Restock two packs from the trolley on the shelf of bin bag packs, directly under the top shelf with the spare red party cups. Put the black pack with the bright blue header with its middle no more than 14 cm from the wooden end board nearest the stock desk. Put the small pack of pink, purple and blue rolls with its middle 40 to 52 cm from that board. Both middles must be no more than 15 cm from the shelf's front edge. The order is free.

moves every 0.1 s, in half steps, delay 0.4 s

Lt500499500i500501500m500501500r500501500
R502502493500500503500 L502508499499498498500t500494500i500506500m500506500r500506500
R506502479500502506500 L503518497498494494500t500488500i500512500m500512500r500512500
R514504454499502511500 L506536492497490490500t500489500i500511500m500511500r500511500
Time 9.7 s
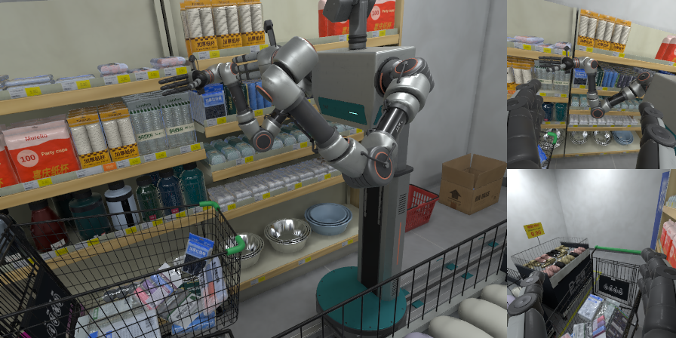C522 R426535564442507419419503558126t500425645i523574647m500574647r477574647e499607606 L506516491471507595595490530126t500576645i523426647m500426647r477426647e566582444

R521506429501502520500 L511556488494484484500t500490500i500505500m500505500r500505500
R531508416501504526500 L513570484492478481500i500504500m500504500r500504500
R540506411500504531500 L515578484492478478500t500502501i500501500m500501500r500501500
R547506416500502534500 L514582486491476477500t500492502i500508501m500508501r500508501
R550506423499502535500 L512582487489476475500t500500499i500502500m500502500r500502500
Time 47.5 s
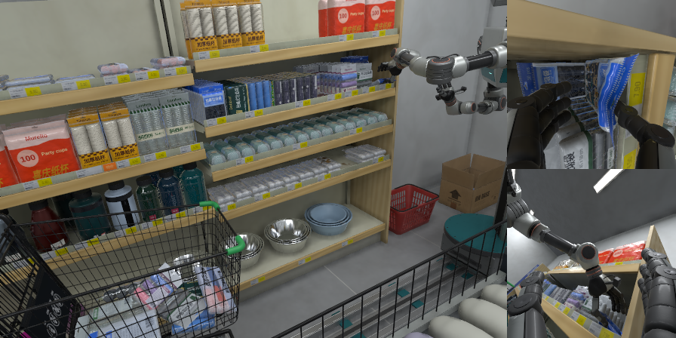C522 R750580714441423477538448577126t500425645i523574647m500574647r477574647e864631759 L691571753475547585513589455054t500536645i523465647m500464646r477465647e701553621

L529478441
L532472433
L537466426
L537464426
L535468431
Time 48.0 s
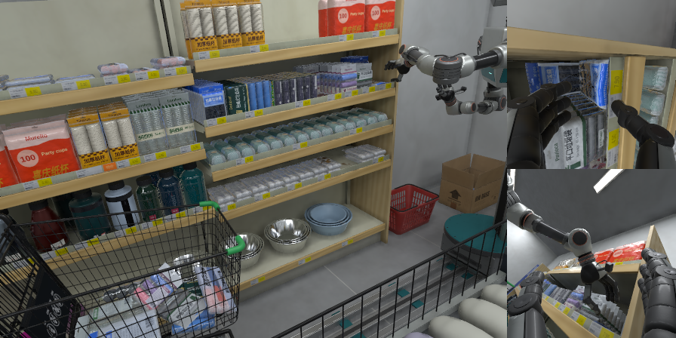C522 R750580714441423477538448577126t500425645i523574647m500574647r477574647e864631759 L698568740475546585513589455055t500537645i523465647m500464646r477465647e703551608

L527474443
L517482462
L510490481
hold
L500500500
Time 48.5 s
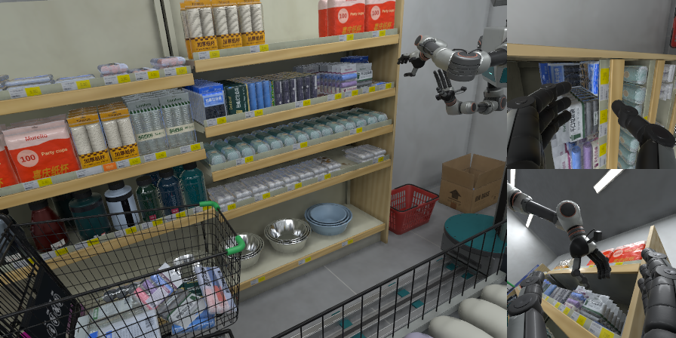C522 R750580714441423477538448577126t500425645i523574647m500574647r477574647e864631759 L707559721475546585513589455055t500537645i523465647m500464646r477465647e709546590

hold
hold
L492504496500496497500t500506500i500494500m500495500r500494500
L482508491499490493500t500511500i500489500m500489500r500489500
L469514485498482488500t500516500i500484500m500484500r500484500
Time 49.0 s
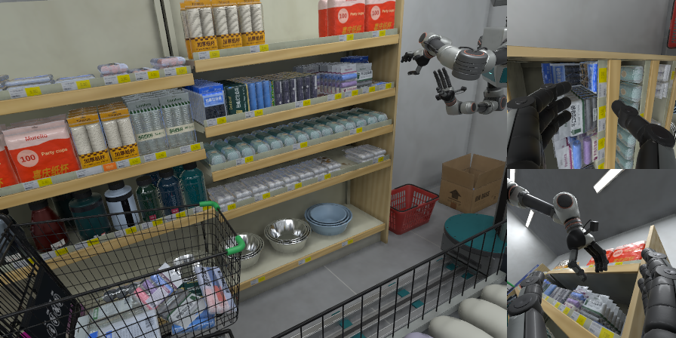C522 R750580714441423477538448577126t500425645i523574647m500574647r477574647e864631759 L709558718475547585513588455055t500537645i523465647m500464646r477465647e711545588

L456518479497476484500t500518500i500483500m500482500r500482500
L448522473497472484500t500517500i500482500m500482500r500482500
L447524469499470483500t500515500
L449526467497470481500
L450526466497468481500
L452526462499468483500t500502500
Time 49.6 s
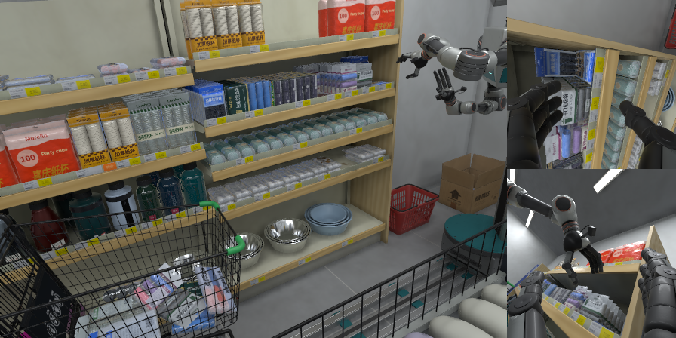C522 R750580714441423477538448577126t500425645i523574647m500574647r477574647e864631759 L701561714468551580529586457090t500554645i523446647m500446647r477446647e712546586

L452526459499468483500t500500499
L455524457499468483500
L457524455500466484500
L457526455500466484500
L460526456500468484500
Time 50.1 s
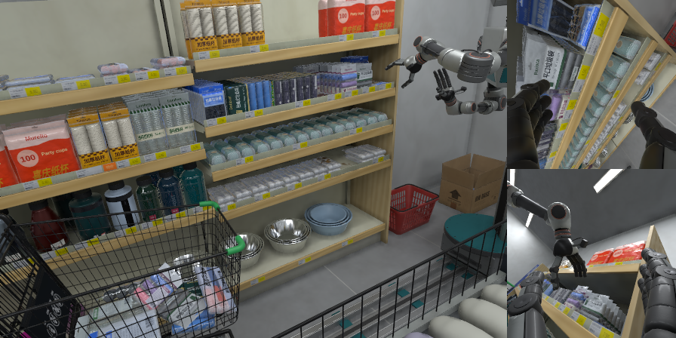C522 R750580714441423477538448577126t500425645i523574647m500574647r477574647e864631759 L685569703454559566557577470110t500565645i523437647m500437647r477437647e714548582

L463526453500468487500e508496488
L463526450500466487500
L466524448501466486500
L467524449501466489500
L467524446501466489500
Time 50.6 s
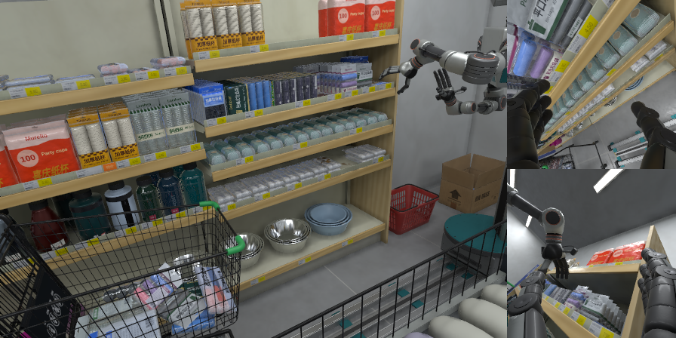C522 R750580714441423477538448577126t500425645i523574647m500574647r477574647e864631759 L673577689445567551574567492110t500565645i523437647m500437647r477437647e717548578

L472524445501466489500
L473524444501464489500
L475522443499464490500
L478522443501466492500
L478522443501466492500
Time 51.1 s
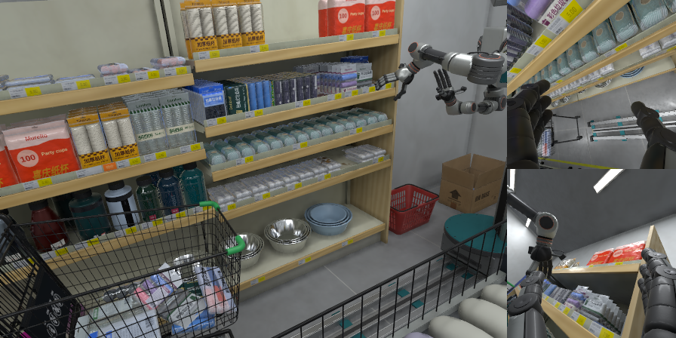C522 R750580714441423477538448577126t500425645i523574647m500574647r477574647e864631759 L664584674440573533580558518110t500565645i523437647m500437647r477437647e719549574

L481522440501464492500
L484520440502464493500
L485520439500464494500
L487518438500464494500
L489518438500464494500
